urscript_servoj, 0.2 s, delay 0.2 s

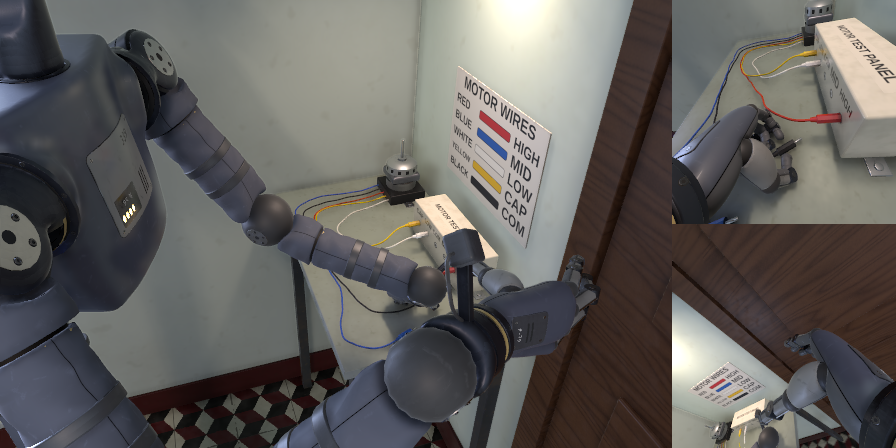R joints 30 22 -4 108 -114 64 -125, 593 -121 444, 9 96 -26, 100 -10 -1, 96, tips 15 -12 123, 21 106 124, 4 106 125, -13 107 122, -28 104 102. L joints 30 2 -23 49 -28 -95 155, 557 297 0, 37 27 -89, 59 -81 -1, 12, tips 17 -28 107, 18 -66 108, 7 -44 74, -10 -40 66, -21 -39 59. Torso joints 835. Camera 413 -597 841, -4 81 -58, 100 3 -2
servoj([0.5177, 0.3862, -0.0662, 1.8770, -1.9895, 1.1096, -2.1730]) # right
rq_move(0) # right
set_thumb([0.015, -0.012, 0.123]) # right
set_index([0.021, 0.106, 0.124]) # right
set_middle([0.004, 0.106, 0.125]) # right
set_ring([-0.013, 0.107, 0.122]) # right
set_little([-0.028, 0.104, 0.102]) # right
servoj([0.5191, 0.0340, -0.3950, 0.8534, -0.4969, -1.6535, 2.7033]) # left
rq_move(222) # left
set_thumb([0.017, -0.028, 0.107]) # left
set_index([0.018, -0.066, 0.108]) # left
set_middle([0.007, -0.044, 0.074]) # left
set_ring([-0.010, -0.040, 0.066]) # left
set_little([-0.021, -0.039, 0.059]) # left
set_torso([0.835])

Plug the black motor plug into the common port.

servoj([0.5182, 0.3860, -0.0662, 1.8756, -1.9886, 1.1095, -2.1741]) # right
servoj([0.5250, 0.0292, -0.3941, 0.8275, -0.4973, -1.6356, 2.7129]) # left
rq_move(225) # left
set_thumb([0.018, -0.030, 0.107]) # left
set_index([0.018, -0.064, 0.108]) # left
